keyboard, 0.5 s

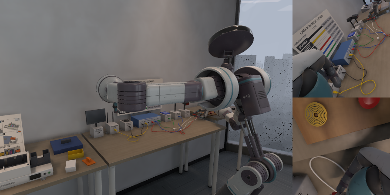R 549 567 2011, -95 22 23, 19 97 -16, 0, tips 24 45 153, 25 68 155, 8 56 78. L -189 339 1271, 0 98 18, -30 17 -94, 9, tips 24 -38 133, 26 -80 135, 9 -54 93. Base. Camera 1425, 0 18 98, 100 0 0

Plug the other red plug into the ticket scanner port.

R> a11 f8 w14 k1 j1 thumb -1 -5 2 index -2 6 3
